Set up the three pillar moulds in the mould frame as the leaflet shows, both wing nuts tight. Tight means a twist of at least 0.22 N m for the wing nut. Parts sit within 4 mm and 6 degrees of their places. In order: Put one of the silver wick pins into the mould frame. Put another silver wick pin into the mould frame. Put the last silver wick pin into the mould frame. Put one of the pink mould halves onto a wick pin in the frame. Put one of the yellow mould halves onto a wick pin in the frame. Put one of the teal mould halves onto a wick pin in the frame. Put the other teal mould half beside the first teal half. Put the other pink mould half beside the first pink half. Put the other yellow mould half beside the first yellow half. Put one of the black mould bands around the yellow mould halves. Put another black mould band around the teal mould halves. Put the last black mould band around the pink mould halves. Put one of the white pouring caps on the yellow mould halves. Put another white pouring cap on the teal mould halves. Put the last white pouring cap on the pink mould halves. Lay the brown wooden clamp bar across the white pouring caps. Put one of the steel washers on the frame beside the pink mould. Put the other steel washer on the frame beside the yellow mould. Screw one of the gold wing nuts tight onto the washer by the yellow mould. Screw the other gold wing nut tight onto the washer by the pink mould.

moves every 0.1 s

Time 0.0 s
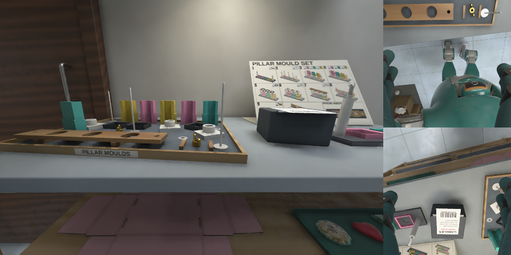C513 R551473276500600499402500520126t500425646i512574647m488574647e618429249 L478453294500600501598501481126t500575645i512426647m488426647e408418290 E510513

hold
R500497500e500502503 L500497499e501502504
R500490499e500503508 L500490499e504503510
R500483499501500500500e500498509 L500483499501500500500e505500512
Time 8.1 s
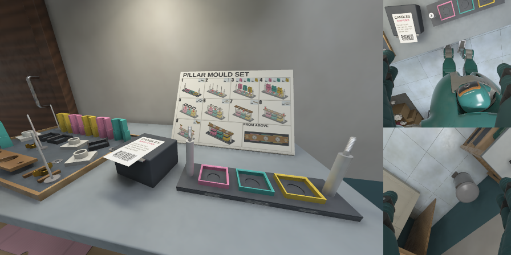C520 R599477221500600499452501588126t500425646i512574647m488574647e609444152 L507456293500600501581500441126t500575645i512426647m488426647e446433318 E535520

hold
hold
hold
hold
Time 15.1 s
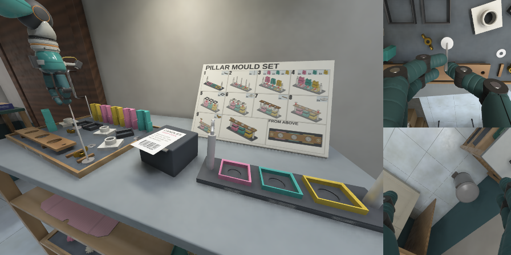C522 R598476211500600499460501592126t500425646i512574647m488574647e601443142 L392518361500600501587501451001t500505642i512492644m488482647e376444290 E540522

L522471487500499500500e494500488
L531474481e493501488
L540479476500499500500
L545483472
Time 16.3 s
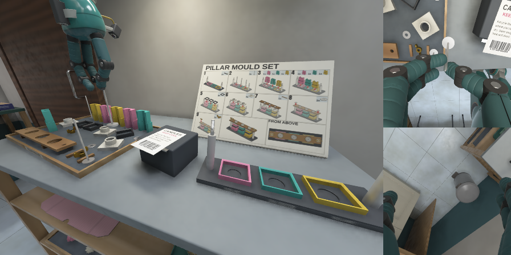C522 R598477211500600499460501592126t500425646i512574647m488574647e601443142 L449504325499600502590502456001t500505642i512492644m488482647e379444295 E540522

L551498475499499499500
L552500476499499500500
L553498478499498500500
L553498479499498499500
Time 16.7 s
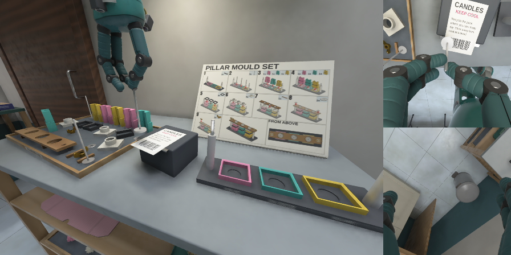C522 R598477211500600499460501592126t500425646i512574647m488574647e601443142 L472503315499600501591502458001t500505642i512492644m488482647e396444312 E540522

L553499480
L554499481500499499500
L555499482500498500500e562499525
L555499484e562497518
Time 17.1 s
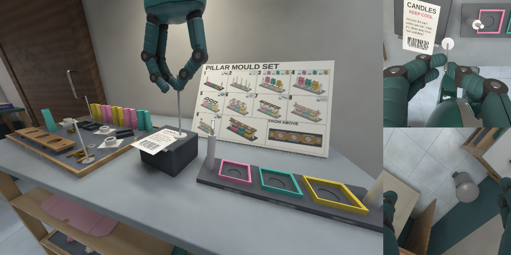C522 R598477211500600499460501592126t500425646i512574647m488574647e601443142 L496502306499600501592502460001t500505642i512492644m488482647e422445326 E540522

L555499486500499499500e561498511
L555499487500499499500
L555499488500499499500
L555501488
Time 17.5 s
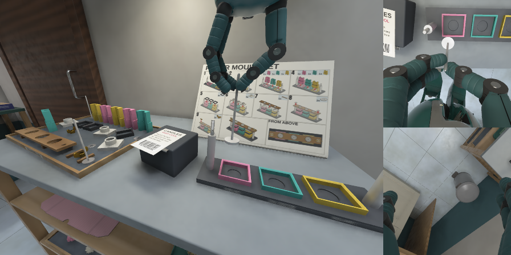C522 R598477211500600499460501592126t500425646i512574647m488574647e601443142 L520502300499600501592501461001t500505642i512492644m488482647e449445328 E540522

L555501489500498499500
L555503490
L555507490
L553511490500499499500e549505481
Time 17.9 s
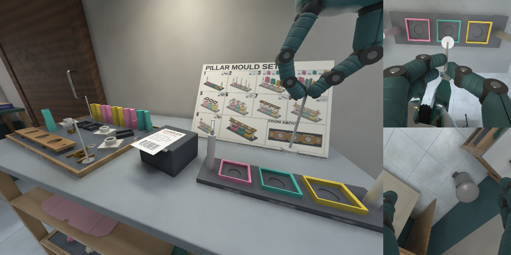C522 R598477211500600499460501592126t500425646i512574647m488574647e601443142 L545504295499600501593501463001t500505642i512492644m488482647e473447323 E540522

L549517491
L542521492500499499500
L531526494
L521528497
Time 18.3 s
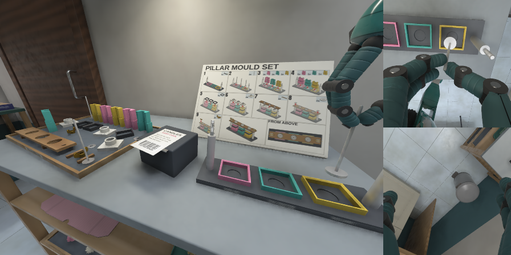C522 R598477211500600499460501592126t500425646i512574647m488574647e601443142 L561514291499600501593501464001t500505642i512492644m488482647e490453315 E540522

L511526499
L504521500
L501512500
hold
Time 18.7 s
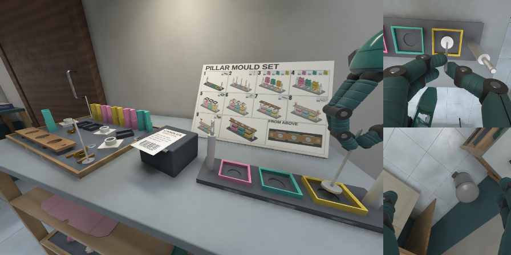C522 R598477211500600499460501592126t500425646i512574647m488574647e601443142 L564522291500600501593501464001t500505642i512492644m488482647e493458313 E540522

hold
hold
hold
L499501500
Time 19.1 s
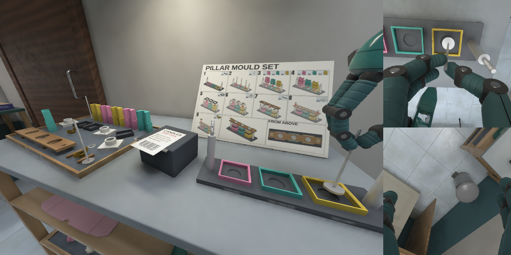C522 R598477211500600499460501592126t500425646i512574647m488574647e601443142 L564522291500600501593501464001t500505642i512492644m488482647e493458314 E540522

L498502500
L498503500
L499504500
L499504500
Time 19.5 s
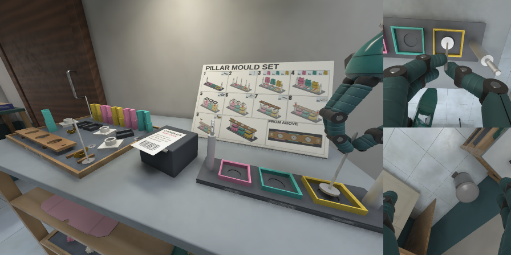C522 R598477211500600499460501592126t500425646i512574647m488574647e601443142 L563523291500600501593501464001t500505642i512492644m488482647e492458314 E540522

L499504500
hold
hold
hold
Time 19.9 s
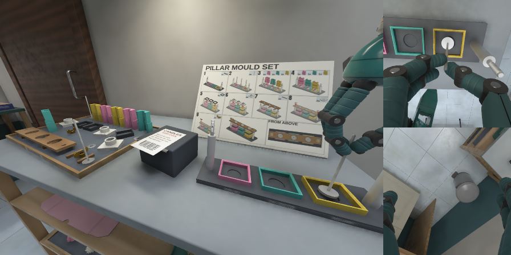C522 R598477211500600499460501592126t500425646i512574647m488574647e601443142 L563524291500600501593501464001t500505642i512492644m488482647e492459314 E540522

L500500500
L500501499
L500502499
L500502499
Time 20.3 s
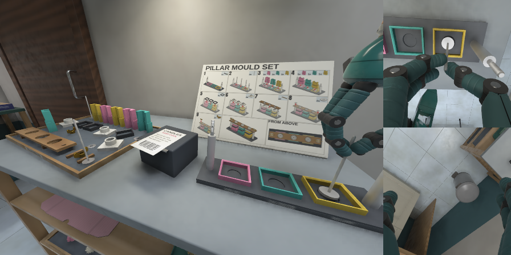C522 R598477211500600499460501592126t500425646i512574647m488574647e601443142 L563525291500600501593501464001t500505642i512492644m488482647e492459314 E540522

L500502500
L500503500
L500503500
L500503500
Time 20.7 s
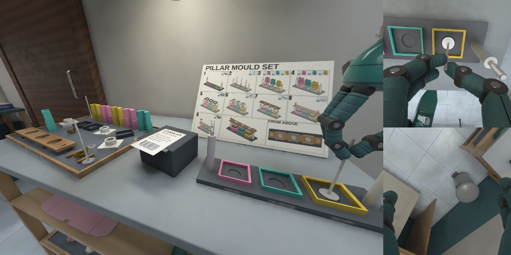C522 R598477211500600499460501592126t500425646i512574647m488574647e601443142 L563526291500600501593500464001t500505642i512492644m488482647e493460314 E540522

hold
hold
L500500501t500498499i500503499
Lt500499500i500501500
L500499500t500501500i500499500m500499500
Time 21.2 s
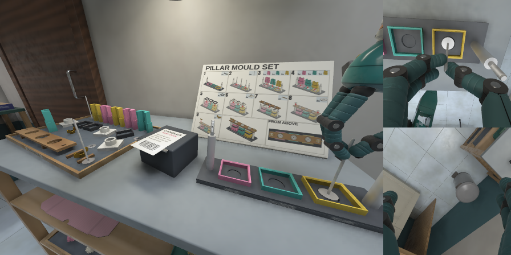C522 R598477211500600499460501592126t500425646i512574647m488574647e601443142 L563526291500600501593501464001t500505643i512492644m488482647e493460314 E540522

Lt500502500i500498500m500497500
L500500500t500504500i500497500m500496500
Lt500504500i500497500m500497500
L500499500t500504500m500501500
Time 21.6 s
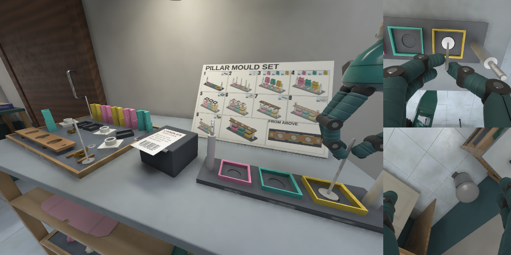C522 R598477211500600499460501592126t500425646i512574647m488574647e601443142 L563526291500600501593501464008t500508643i512489644m488479647e493460314 E540522

L500496500t500507501i500496501m500503500
L500486500t500508502i500496502
L500476500t500507502i500496502
L498470500t500505502i500497502
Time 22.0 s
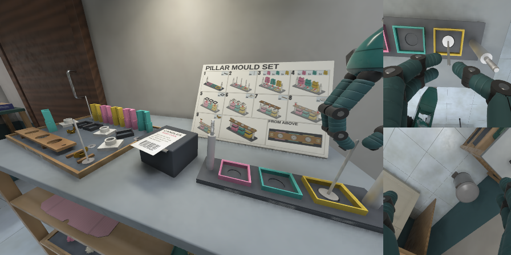C522 R598477211500600499460501592126t500425646i512574647m488574647e601443142 L563520291500600501593500464016t500516644i512485646m488482647e492457314 E540522

L493469501500501501500i500498501
L479473504500505500500i500498501
L463480507500509500500
L448488510500513500500i500499500
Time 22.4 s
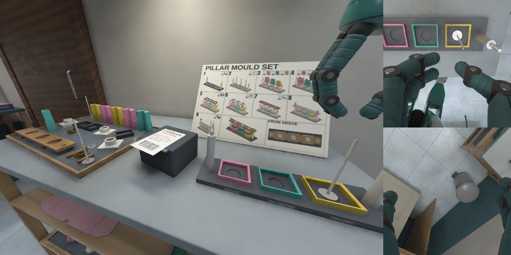C522 R598477211500600499460501592126t500425646i512574647m488574647e601443142 L553508293500600501591501458020t500519645i512483647m488482647e483450319 E540522

L441494511500515500500
L438498512500515501500
L438500512500515501500e441496515
L438501512499515501500e438496510
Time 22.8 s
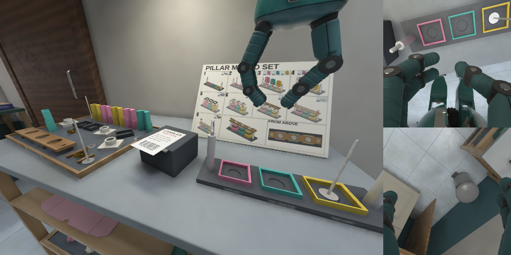C522 R598477211500600499460500592126t500425646i512574647m488574647e601443142 L527507298501600502579501438020t500519645i512482647m488482647e459448328 E540522

L437501512499515501500
L437500512500516501500
L438500512500516501500
L438500512500515501500
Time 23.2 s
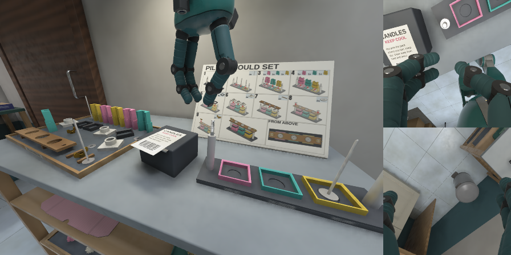C522 R598477211500600499460500592126t500425646i512574647m488574647e601443142 L499507304501600502562501421020t500519645i512482647m488482647e429448328 E540522

L438500512500515501500
L438500512500515501500
L438501512500515501500
L438500512500516501500
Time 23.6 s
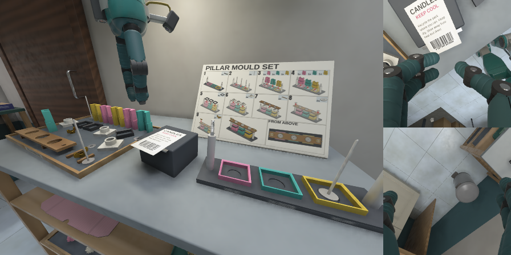C522 R598477211500600499460500592126t500425646i512574647m488574647e601443142 L472507310500600502542501409020t500519645i512482647m488482647e397446314 E540522

L438500512500516501500
L437500512500515501500e452493437
L437500512500515500500e460498436
L440501512500515500500e470500441
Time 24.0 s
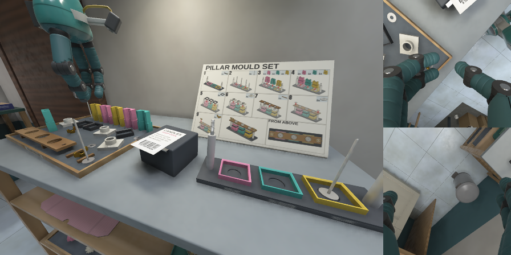C522 R598477211500600499460501592126t500425646i512574647m488574647e601443142 L445507315501600501520501402020t500519645i512482647m488482647e375442287 E540522

L443503511501515501500e480500449
L455507509501512501500e488501464
L470509506500508501500
L485514503
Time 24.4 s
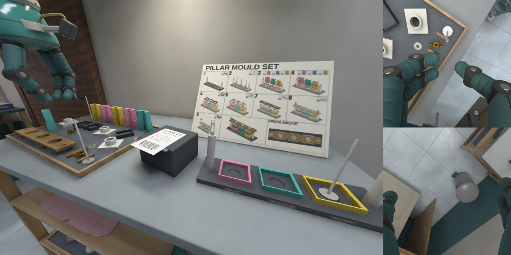C522 R598477211500600499460501592126t500425646i512574647m488574647e601443142 L425510319501600501503501400020t500519645i512482647m488482647e369443270 E540522

L495517501
L500511500
hold
L500500500
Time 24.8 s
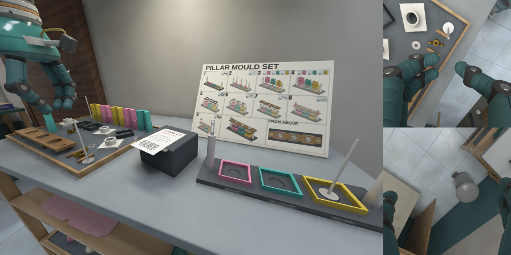C522 R598477211500600499460501592126t500425646i512574647m488574647e601443142 L424515319500600501502501400020t500519645i512482647m488482647e369442270 E540522

hold
L501501500
L508505501
L515510501500501500500
L515515501
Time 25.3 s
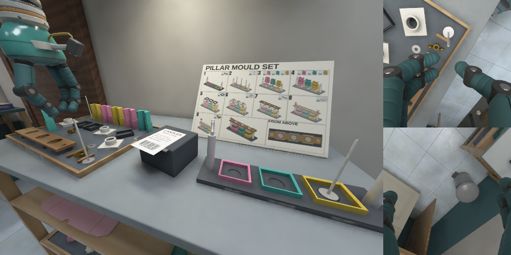C522 R598477211500600499460501592126t500425646i512574647m488574647e601443142 L427517320500600501502501400020t500519645i512482647m488482647e370442274 E540522

L510519501
L505520500
L501519499
L500511500
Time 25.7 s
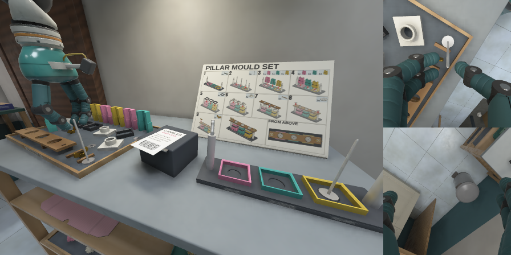C522 R598477211500600499460501592126t500425646i512574647m488574647e601443142 L430526320500600501502501400020t500519645i512482647m488482647e372441280 E540522

L500503500
hold
hold
Lt500498501i500502501
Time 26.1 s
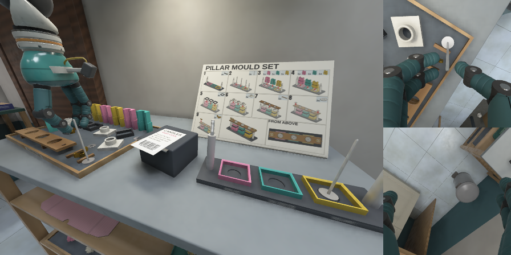C522 R598477211500600499460501592126t500425646i512574647m488574647e601443142 L430526320500600501502501400020t500519646i512482647m488482647e372441280 E540522

Lt500494498i500505499
Lt500493498
Lt500493497i500505498
Lt500494498i500505498
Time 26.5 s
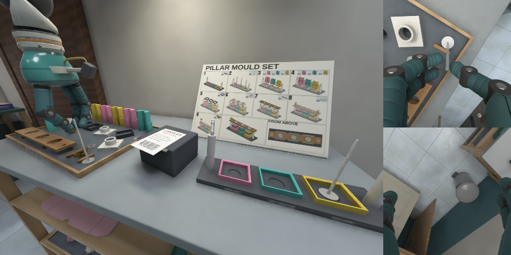C522 R598477211500600499460501592126t500425646i512574647m488574647e601443142 L430526320500600501502501400010t500511643i512487645m488482647e372441280 E540522

Lt500495498i500505498
Lt500495499i500505498
Lt500496499i500504498
Lt500496499i500504498
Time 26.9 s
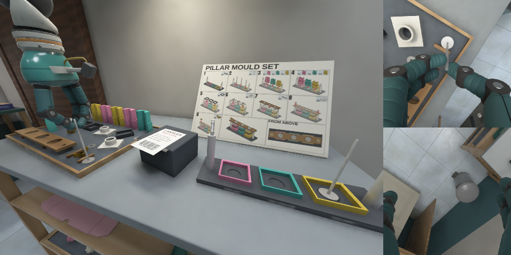C522 R598477211500600499460501592126t500425646i512574647m488574647e601443142 L430526320500600501502501400003t500506642i512492644m488482647e372441280 E540522

Lt500495498i500504498
Li500504498
hold
L500499500t500497499
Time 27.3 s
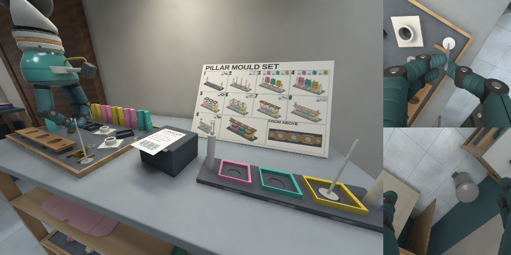C522 R598477211500600499460501592126t500425646i512574647m488574647e601443142 L430526320500600501502501400001t500505642i512492643m488482647e372441280 E540522

L501492500e497504496
L502482500t500498499
L505473500500499499500
L511467499500498499500
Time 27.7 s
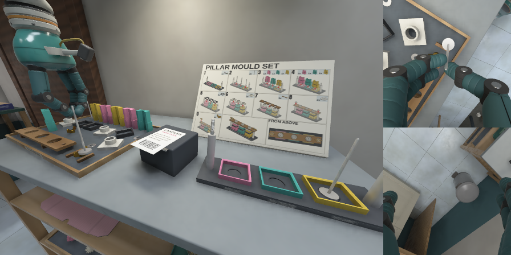C522 R598476211500600499460501592126t500425646i512574647m488574647e601443142 L432517320501600501503501400001t500505642i512492643m488482647e371442278 E540522

L521464496500497500500
L531463495500495500500
L540467494499493500500
L547472492499492500500
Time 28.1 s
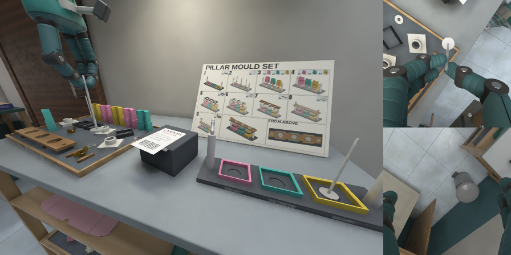C522 R598476211500600499460501592126t500425646i512574647m488574647e601443142 L446501317501600501511501401001t500505642i512492643m488482647e375442286 E540522

L551477491499492500500
L553480491499491500500
L555484490499490500500
L556487490500490499500e553501547
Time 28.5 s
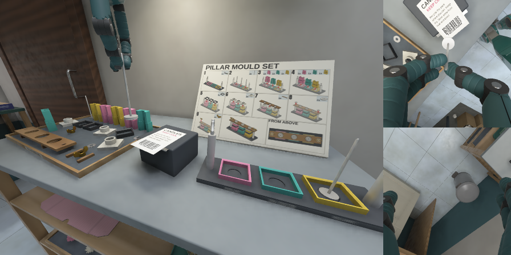C522 R598476211500600499460501592126t500425646i512574647m488574647e601443142 L470493312500600501525501403001t500505642i512492643m488482647e392443309 E540522

L556490490500491499500e556497539
L556492490500491500500
L556494490500490500500
L556496490500490500500
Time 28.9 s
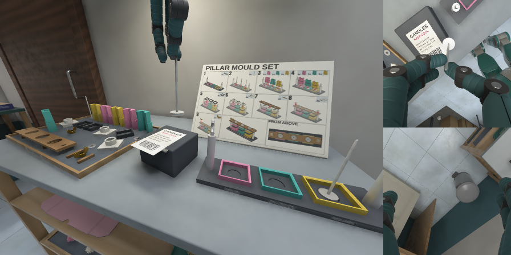C522 R598477211500600499460501592126t500425646i512574647m488574647e601443142 L494490308500600502539502408001t500505642i512492643m488482647e419443324 E540522

L556499490500490499500e560497513
L557502490500490499500e559497507
L556506490500491499500e558500503
L554511490500491499500e554502499
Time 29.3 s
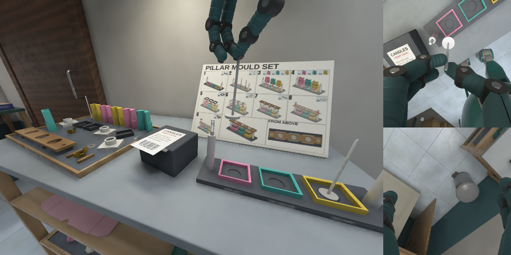C522 R598477211500600499460501592126t500425646i512574647m488574647e601443142 L519491303500600501552501414001t500505642i512492643m488482647e446441327 E540522

L551519491500491500500
L546524492500492499500
L537532493500494499500
L528537495500495499500
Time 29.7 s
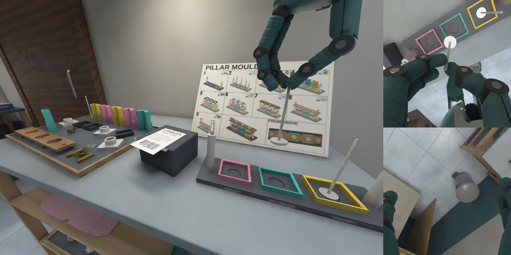C522 R598476211500600499460501592126t500425646i512574647m488574647e601443142 L538503299499600501561501421001t500505642i512492643m488482647e467446325 E540522

L519539497
L511538499500498499500
L505532499
L502524499
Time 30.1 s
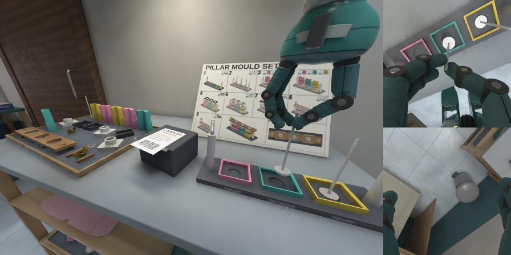C522 R598476211500600499460501592126t500425646i512574647m488574647e601443142 L542518298500600501563501422001t500505642i512492643m488482647e473455325 E540522

L500513500
hold
hold
hold
